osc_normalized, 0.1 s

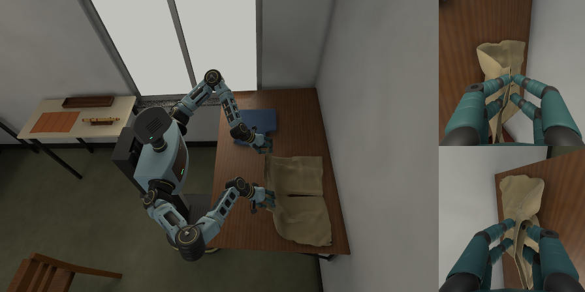R 556 -156 219, 71 0 -71, -71 0 -71, 0, tips 20 -4 132, 19 12 132, -19 7 132, -19 -7 132. L 554 144 217, 70 1 -71, 71 1 70, 0, tips 18 9 129, 19 -6 128, -19 -9 130, -19 5 129. Base. Camera 499 -617 1326, -16 57 -81, 99 9 -13

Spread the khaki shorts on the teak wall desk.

[-0.149, 0.002, -0.135, 0.003, 0.074, 0.001, 1.00, 0.000, 0.000, 0.000, 0.000, 0.000, 0.000, 0.000, 0.000, 0.000, 0.000, 0.000, 0.000, -0.148, 0.001, -0.135, 0.003, 0.070, 0.000, 1.00, 0.000, 0.000, 0.000, 0.000, 0.000, 0.000, 0.000, 0.000, 0.000, 0.000, 0.000, 0.000, 0.000, 0.000, 0.000]
